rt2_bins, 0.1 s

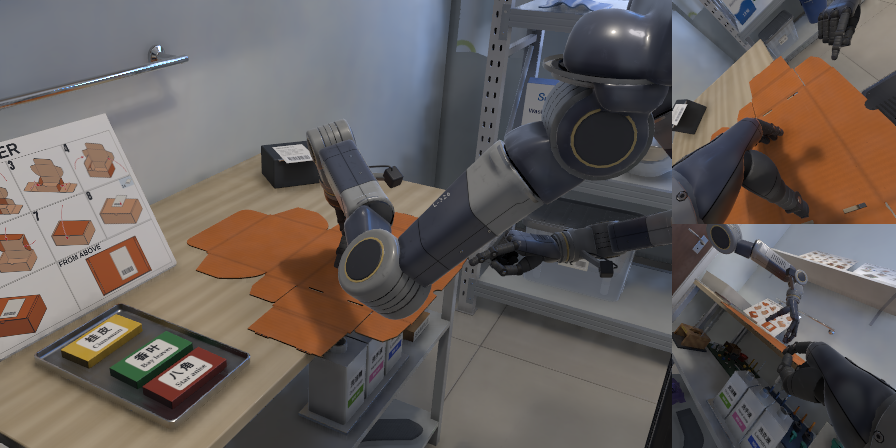R 264 -164 726, 57 42 -71, 58 42 70, 0, tips 33 78 94, 28 110 122, 5 40 64, -10 38 59, -22 37 55. L 472 24 804, -1 21 -98, -7 98 21, 96, tips 15 12 123, 21 -106 124, 4 -107 125, -13 -107 122, -28 -104 102. Base. Camera -22 970 1372, 44 -79 -43, -87 -50 2

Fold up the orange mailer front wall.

0 129 133 119 131 124 127 255 128 128 128 128 128 128 128 128 128 128 128 128 128 128 128 128 124 124 128 128 120 0 128 128 128 128 128 128 128 128 128 128 128 128 128 128 128 128 128 128
